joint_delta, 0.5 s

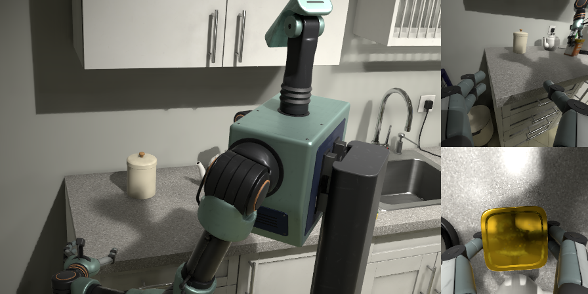R joints -1 63 76 72 -98 -62, 347 -576 92, -22 18 -96, 65 76 0, 67, tips 0 -42 145, 12 42 146, -12 42 146. L joints 12 2 70 84 -67 -5, 562 36 86, 38 -91 -17, -92 -39 0, 98, tips 0 58 145, 12 -57 147, -12 -57 147. Torso joints 872. Camera -264 1072 950, 38 -85 -38, -90 -43 7

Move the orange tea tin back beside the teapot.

R509482484479500489485t500529494i500473495m500472495 L500499500498501501501t500500500i500500500m500500500
